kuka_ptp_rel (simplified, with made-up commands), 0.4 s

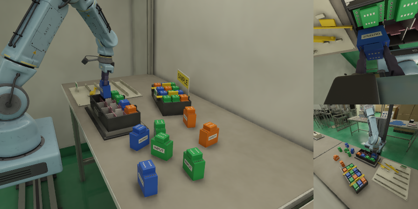R joints -12 30 27 108 -25 62 25, 437 250 143, -16 1 -99, 1 -100 -1, 35. Torso joints 530. Base. Camera 170 -791 441, 44 81 -38, 88 -47 1

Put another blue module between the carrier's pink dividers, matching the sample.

PTP_REL {A1 -1.26, A2 3.83, A3 -1.59, A4 2.05, A5 0.19, A6 -6.88, A7 3.20}
GRIP(27.2)
